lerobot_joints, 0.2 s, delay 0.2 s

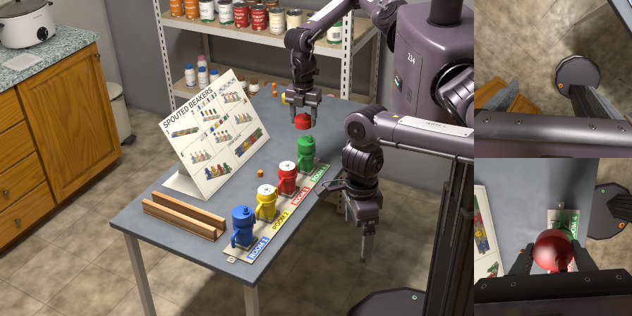R joints 50 90 -67 126 -75 -10 -111, 316 -360 188, 0 0 -100, -83 55 0, 59. L joints 144 75 -142 133 -82 10 142, 342 311 299, 0 0 -100, 0 -100 0, 110. Torso joints 891. Base. Camera 656 1202 1183, -6 -81 -58, -99 12 -8
{"right_j1.pos": 49.5, "right_j2.pos": 89.5, "right_j3.pos": -67.2, "right_j4.pos": 125.9, "right_j5.pos": -75.4, "right_j6.pos": -10.5, "right_j7.pos": -111.4, "right_grip.pos": 53, "left_j1.pos": 144.2, "left_j2.pos": 74.7, "left_j3.pos": -142.2, "left_j4.pos": 132.6, "left_j5.pos": -82.3, "left_j6.pos": 9.7, "left_j7.pos": 142.5, "left_grip.pos": 100, "t1.pos": 891.5, "forward.pos": 0.0, "left.pos": 0.0, "turn_left.pos": 0.0}

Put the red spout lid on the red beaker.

{"right_j1.pos": 65.8, "right_j2.pos": 77.2, "right_j3.pos": -77.6, "right_j4.pos": 124.6, "right_j5.pos": -83.6, "right_j6.pos": -10.7, "right_j7.pos": -115.4, "right_grip.pos": 46, "left_j1.pos": 144.3, "left_j2.pos": 74.9, "left_j3.pos": -142.2, "left_j4.pos": 132.8, "left_j5.pos": -82.4, "left_j6.pos": 9.6, "left_j7.pos": 142.4, "left_grip.pos": 100, "t1.pos": 891.6, "forward.pos": -0.1, "left.pos": 0.0, "turn_left.pos": 0.0}
